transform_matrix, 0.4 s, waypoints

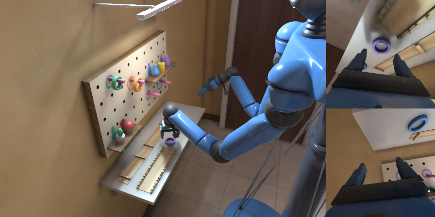R 513 -402 177, 77 0 -64, 0 100 0, 85. L 589 -45 59, 17 -30 -94, 87 49 0, 76. Base. Camera 143 951 949, 36 -76 -54, -91 -41 -5
right matrix: -0.638 -0.002 0.770 0.513 -0.003 1.000 0.000 -0.402 -0.770 -0.002 -0.638 0.177; gripper: 0.085
left matrix: -0.465 0.870 0.166 0.589 0.818 0.494 -0.295 -0.045 -0.338 -0.002 -0.941 0.059; gripper: 0.076
base: 0.000 0.000 0.000

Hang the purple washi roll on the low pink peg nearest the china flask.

right matrix: -0.641 0.007 0.767 0.513 0.002 1.000 -0.007 -0.402 -0.767 -0.003 -0.641 0.177
left matrix: -0.466 0.869 0.166 0.589 0.817 0.495 -0.295 -0.046 -0.339 -0.002 -0.941 0.017
